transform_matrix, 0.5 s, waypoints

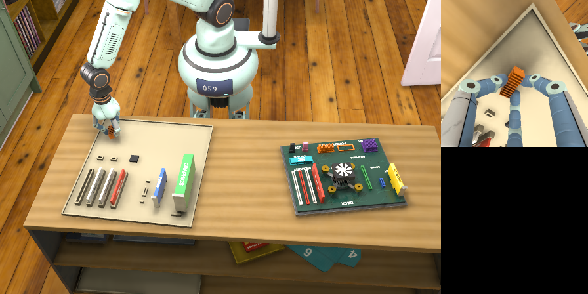R 381 -344 37, 0 0 -100, -26 97 0, 21, tips 0 -20 147, 15 10 146, -15 10 146. Base. Camera 1472 191 1176, -67 -9 -74, -9 100 -4
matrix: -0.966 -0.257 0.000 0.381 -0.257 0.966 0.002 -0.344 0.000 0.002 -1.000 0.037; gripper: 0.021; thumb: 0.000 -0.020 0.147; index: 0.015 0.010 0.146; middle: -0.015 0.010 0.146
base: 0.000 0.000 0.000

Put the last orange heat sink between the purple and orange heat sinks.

matrix: -0.995 -0.101 -0.001 0.384 -0.101 0.995 0.005 -0.249 0.000 0.005 -1.000 0.062; gripper: 0.007; thumb: 0.000 -0.015 0.145; index: 0.011 0.006 0.144; middle: -0.012 0.007 0.144
